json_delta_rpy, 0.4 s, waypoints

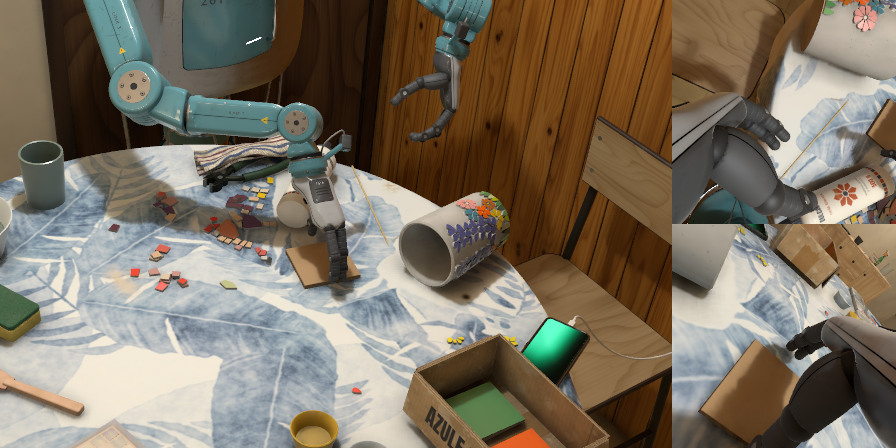R 648 -93 778, 3 -1 -100, 98 -21 3, 96, tips 15 -17 120, 21 111 122, 4 111 123. L 514 164 898, -12 -89 -45, -45 -35 82, 62, tips 15 -9 124, 21 -85 125, 4 -86 125. Camera 1779 -902 1904, -64 47 -61, 55 83 7

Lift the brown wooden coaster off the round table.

{"right": {"position": {"x": -3.5, "y": -3.5, "z": -9.5}, "rotation": {"roll": 0.4, "pitch": 0.3, "yaw": -0.5}, "thumb": {"thumb_x": 0.0, "thumb_y": -0.1, "thumb_z": 0.0}, "index": {"index_x": -0.1, "index_y": 0.2, "index_z": -0.1}, "middle": {"middle_x": 0.0, "middle_y": 0.2, "middle_z": 0.0}}, "left": {"position": {"x": 0.0, "y": -0.1, "z": 0.1}, "thumb": {"thumb_x": 0.1, "thumb_y": 0.3, "thumb_z": 0.0}, "index": {"index_x": 0.0, "index_y": -0.3, "index_z": -0.3}, "middle": {"middle_x": -0.1, "middle_y": -0.5, "middle_z": -0.1}}}
